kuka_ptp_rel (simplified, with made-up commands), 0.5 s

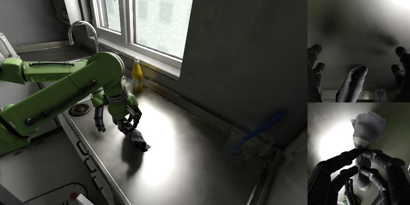R joints -16 -12 35 83 148 111 -35, 498 -61 129, 25 14 -96, -93 -25 -28, 0, tips 18 -6 146, 18 11 146, -18 9 147, -18 -8 147. L joints 1 -25 46 62 52 -83 -136, 462 93 30, 24 -44 -87, 88 48 0, 126, tips 18 72 147, 18 -72 146, -18 -72 146, -18 72 146. Torso joints 835. Camera 380 -439 513, 40 71 -59, 89 -46 5

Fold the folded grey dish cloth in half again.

R: PTP_REL {A1 -0.79, A2 -1.44, A3 -0.24, A4 1.75, A5 -0.36, A6 -1.07, A7 3.52}
R: GRIP(0.0)
L: PTP_REL {A1 0.00, A2 0.07, A3 -0.02, A4 -0.06, A5 0.00, A6 0.00, A7 0.00}
